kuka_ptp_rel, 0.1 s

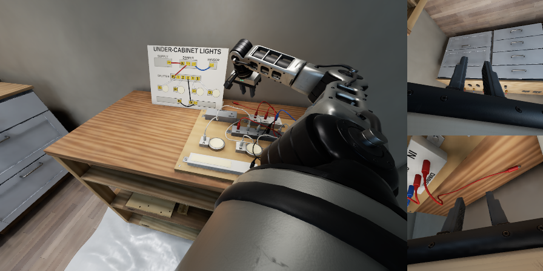R joints 111 97 -101 92 -125 100 -92, 301 -675 133, -7 -53 -84, 99 -14 0, 37. L joints 131 69 -112 92 -86 72 17, 531 399 257, 58 -5 -82, 8 100 0, 26. Torso joints 399. Base. Head -52 41. Camera 92 -67 400, 46 -60 -66, -79 -61 0

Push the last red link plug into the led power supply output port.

R: PTP_REL {A1 -0.51, A2 -3.02, A3 0.13, A4 -7.41, A5 4.18, A6 0.29, A7 2.87}
